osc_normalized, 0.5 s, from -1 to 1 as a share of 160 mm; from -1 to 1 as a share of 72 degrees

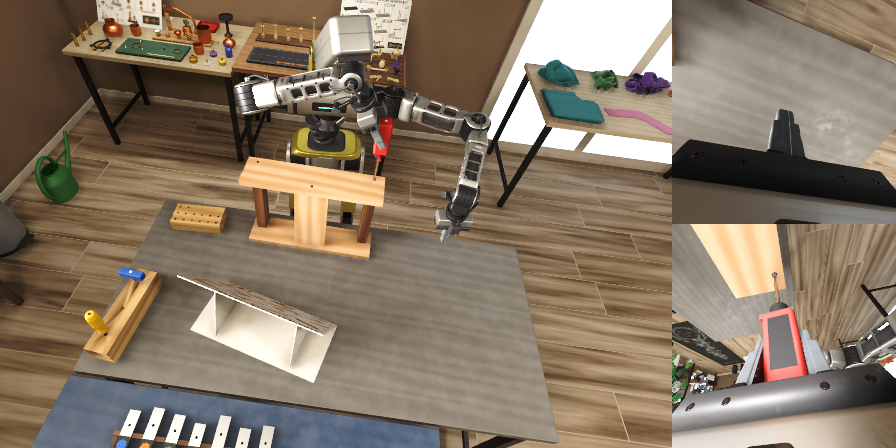R 355 154 1236, 4 51 -86, -100 7 0, 42. L 450 420 911, 0 0 -100, 0 100 0, 0. Base. Camera 1228 -14 1921, -63 5 -78, -2 100 8

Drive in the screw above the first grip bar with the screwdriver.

[-0.001, 0.000, -0.019, 0.000, 0.000, 0.000, 0.42, 0.000, 0.000, 0.000, 0.000, 0.000, 0.000, 1.00, 0.000, 0.000, 0.000]
